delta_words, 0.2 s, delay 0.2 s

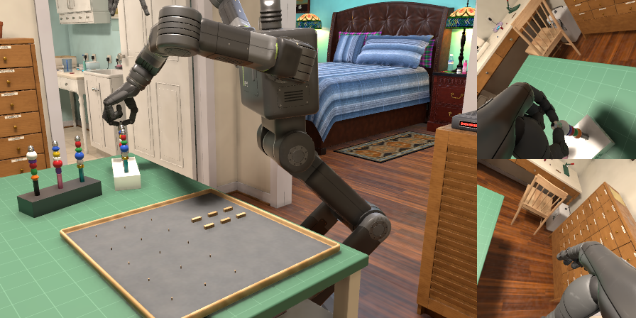R -382 -56 1679, 0 100 0, -97 0 -26, 96, tips 15 -12 123, 21 106 124, 4 106 125, -13 107 122, -28 104 102. L -352 280 1316, 0 100 -1, 99 0 10, 2, tips 19 -34 106, 18 -57 108, 7 -45 63, -10 -42 56, -22 -42 51. Base. Camera 423, 0 28 96, 100 1 0

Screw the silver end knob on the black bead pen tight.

R away 1 tipaway 0 L left 2 down 2 away 1 cw 41 close 2t500492497i501507497m500500501r500500500l500500500 B500500500
